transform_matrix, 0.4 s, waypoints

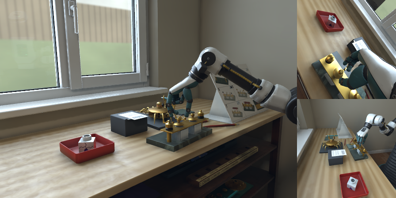R 568 -306 113, 0 0 -100, 100 4 0, 31, tips 15 21 126, 23 75 127, 6 59 120, -10 40 66, -21 39 60. Base. Camera 383 517 317, 34 -92 -18, -94 -34 -2
matrix: -0.042 0.999 -0.003 0.568 0.999 0.042 -0.001 -0.306 -0.001 -0.003 -1.000 0.113; gripper: 0.031; thumb: 0.015 0.021 0.126; index: 0.023 0.075 0.127; middle: 0.006 0.059 0.120; ring: -0.010 0.040 0.066; little: -0.021 0.039 0.060
base: 0.000 0.000 0.000

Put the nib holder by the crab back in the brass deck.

gripper: 0.071; thumb: 0.016 -0.012 0.123; index: 0.015 0.105 0.123; middle: 0.006 0.044 0.075; ring: -0.010 0.040 0.065; little: -0.021 0.040 0.059
